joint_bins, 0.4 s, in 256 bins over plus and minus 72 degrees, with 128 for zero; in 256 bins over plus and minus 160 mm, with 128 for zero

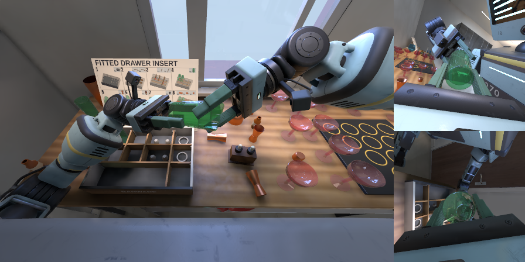R joints -62 136 99 113 147 -56 -153, 376 -18 297, -40 82 -42, -23 35 91, 61. L joints 67 32 -40 109 146 -59 121, 403 26 284, -34 -90 26, -90 39 18, 55. Torso joints 396. Base. Head 0 52. Camera 193 0 493, 62 0 -79, 0 -100 0

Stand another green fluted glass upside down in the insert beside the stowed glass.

128 128 128 128 128 128 128 117 128 128 128 128 128 128 128 103 128 128 128 128 128 128
